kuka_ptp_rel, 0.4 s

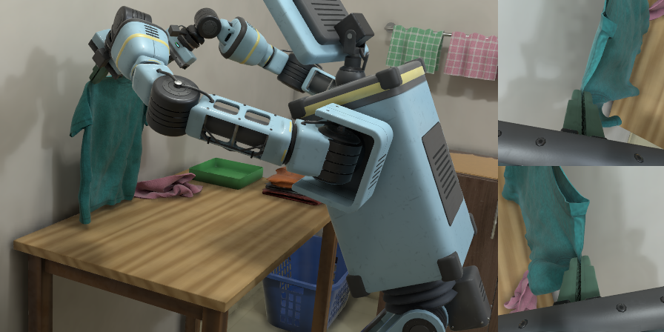R joints 128 24 -73 68 74 -71 -51, 723 -126 1208, 67 27 -69, 71 -1 70, 3. L joints 127 26 -71 69 -106 73 -52, 720 140 1210, 67 -27 -69, -72 -1 -69, 2. Torso joints 416. Base. Camera -290 1522 1461, 37 -89 -26, -91 -40 8

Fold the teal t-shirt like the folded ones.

R: PTP_REL {A1 -2.01, A2 3.42, A3 -0.37, A4 8.18, A5 -1.54, A6 -0.64, A7 4.72}
R: GRIP(5.9)
L: PTP_REL {A1 -2.02, A2 3.49, A3 -0.62, A4 8.11, A5 -1.21, A6 0.26, A7 4.66}
L: GRIP(1.2)
